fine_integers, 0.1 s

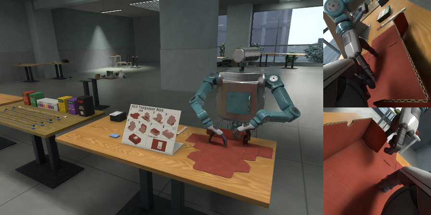R 578 -59 766, 1 2 -100, 10 100 3, 96, tips 16 -8 123, 21 106 124, 4 106 126. L 531 91 797, 3 -8 -100, -34 94 -9, 26, tips 16 -18 107, 16 -75 108, 6 -43 74. Base. Camera 1944 251 1451, -84 -46 -29, -47 88 -3
57835,-5873,76557,1495,31250,395,9600,1555,-813,12283,2088,10568,12422,402,10642,12557,53095,9053,79728,-5469,30787,-1354,2614,1645,-1835,10658,1629,-7550,10760,608,-4347,7445,0,0,0

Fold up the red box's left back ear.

57632,-6041,75536,1488,31383,-149,9535,1509,-645,12373,2094,10580,12426,321,10341,12733,55992,11930,79834,-7159,30243,-1864,2561,1662,-1843,10653,1631,-7560,10760,609,-4354,7449,4,-16,-4
